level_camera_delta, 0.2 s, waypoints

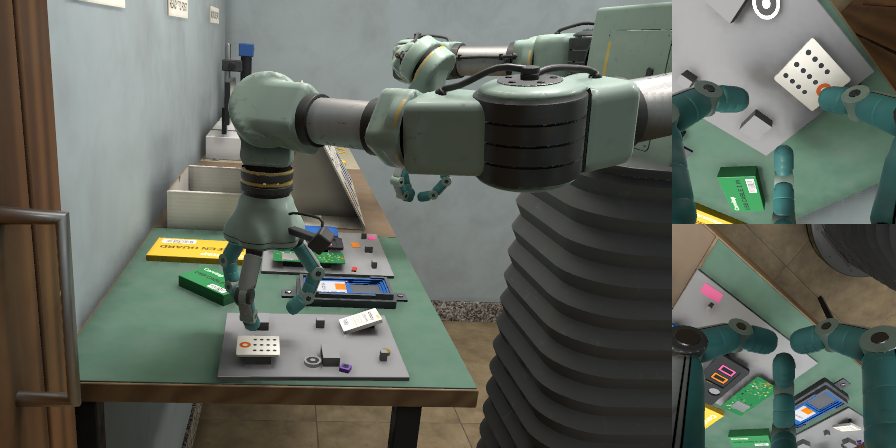R 159 268 1048, 0 100 0, 30 0 -95, 12, tips 0 -14 133, 12 7 133, -12 7 133. L -67 322 666, 0 100 0, -19 0 -98, 59, tips 0 37 139, 33 -19 139, -32 -19 139. Base. Camera 1235, 2 29 96, 100 -7 0

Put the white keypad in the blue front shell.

R500500500500500500501t500500500i500500500m500500500 L492501484500457500499t500500500i500500500m500501500 B500500500
